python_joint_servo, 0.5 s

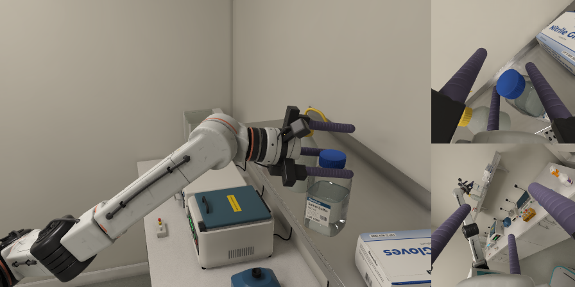R joints 161 -7 -53 116 151 -140 125, 541 -337 1446, 61 79 -7, 75 -61 -26, 116. L joints 121 -14 -104 46 97 -52 161, 840 495 1682, 79 59 -15, 46 -74 -50, 81. Torso joints 834. Camera 983 -189 2014, -48 77 -43, 85 52 -2
right.servo_j([2.802, -0.126, -0.925, 2.017, 2.629, -2.446, 2.187])
right.gripper.move(0.116)
left.servo_j([2.118, -0.252, -1.814, 0.811, 1.692, -0.910, 2.815])
left.gripper.move(0.081)
torso.move(0.834)

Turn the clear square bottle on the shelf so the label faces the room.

left.servo_j([2.118, -0.253, -1.813, 0.813, 1.691, -0.910, 2.818])
left.gripper.move(0.051)
